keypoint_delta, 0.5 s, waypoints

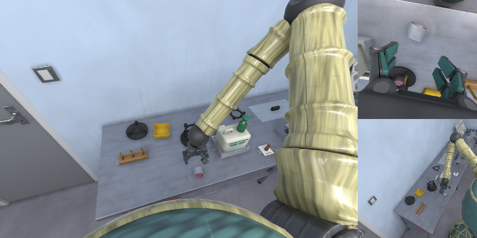R 85 705 409, 3 99 15, -99 5 -14, 86. Base. Head -20 46. Camera 843, 0 71 70, 100 0 0

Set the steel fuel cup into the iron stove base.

R524573446505494508503496528 B500500500
